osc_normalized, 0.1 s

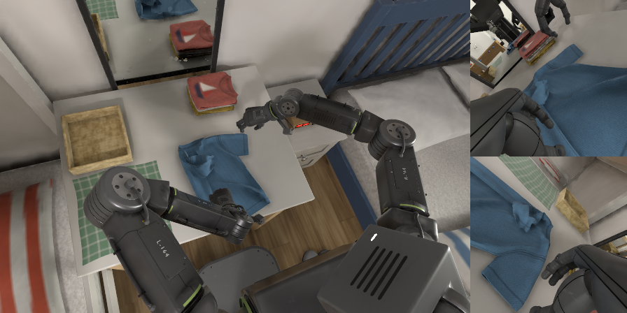R 580 -123 883, 13 -5 -99, 25 97 -2, 36, tips 12 15 105, 20 63 106, 5 63 105, -8 34 55, -18 33 50. L 356 57 874, 0 0 -100, -99 10 0, 14, tips 13 -21 104, 13 -58 106, 6 -37 62, -8 -33 56, -18 -33 50. Base. Camera 190 221 1748, 32 -27 -91, -35 -92 15

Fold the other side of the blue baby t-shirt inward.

[-0.016, 0.009, 0.005, 0.008, 0.030, -0.005, 0.12, 0.000, 0.000, 0.000, 0.000, 0.000, 0.000, 0.000, 0.000, 0.000, 0.000, 0.000, 0.000, 0.000, 0.000, 0.000, 0.000, 0.000, 0.000, 0.000, 0.000, 0.000, 0.65, 0.000, 0.000, 0.000, 0.000, 0.000, 0.000, 0.000, 0.000, 0.000, 0.000, 0.000, 0.000, 0.000, 0.000, 0.000, 0.000, 0.000, 0.000]
